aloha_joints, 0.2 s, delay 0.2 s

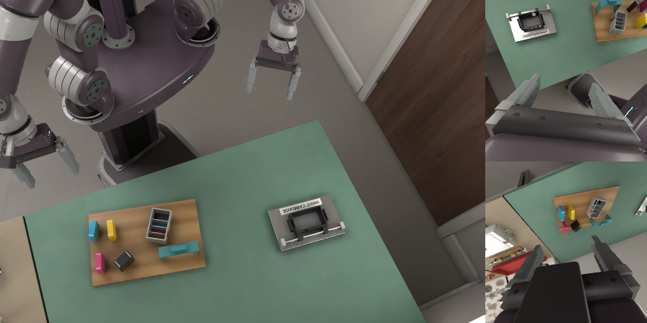R joints 78 -15 6 145 37 44 104, 197 -373 271, 43 -1 -90, 44 88 20, 94. L joints 13 0 -1 135 37 41 88, 366 163 281, 26 -35 -90, -79 -61 1, 94. Torso joints 754. Base. Camera 711 -403 1234, -23 35 -91, 69 71 10
[0.219, 0.004, -0.018, 2.354, 0.650, 0.720, 1.532, 1.00, 1.361, -0.254, 0.100, 2.527, 0.652, 0.766, 1.806, 1.00, 0.754, 0.000, 0.000, 0.000]

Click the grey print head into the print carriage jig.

[0.216, 0.004, -0.018, 2.354, 0.648, 0.718, 1.536, 1.00, 1.364, -0.253, 0.100, 2.526, 0.654, 0.767, 1.803, 1.00, 0.754, 0.009, -0.004, 0.031]
